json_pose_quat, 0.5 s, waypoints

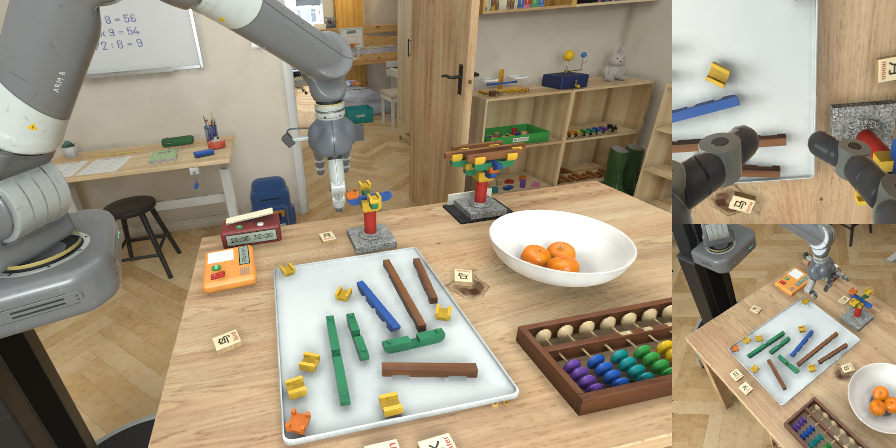R 614 -11 216, 3 4 -100, 37 93 5, 37, tips 0 -31 176, 30 124 157, 0 29 178, -30 124 157. Base. Camera 276 -743 552, 37 81 -45, 89 -44 -7
{"arm": {"position": [0.614, -0.011, 0.216], "rotation": [0.011, 0.190, 0.982, 0.022], "gripper": 0.037, "thumb": [0.000, -0.031, 0.176], "index": [0.030, 0.124, 0.157], "middle": [0.000, 0.029, 0.178], "ring": [-0.030, 0.124, 0.157]}, "base": [0.000, 0.000, 0.000]}

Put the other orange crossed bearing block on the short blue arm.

{"arm": {"position": [0.513, -0.156, 0.170], "rotation": [0.004, 0.269, 0.963, 0.021], "gripper": 0.038, "middle": [0.000, 0.030, 0.178]}}
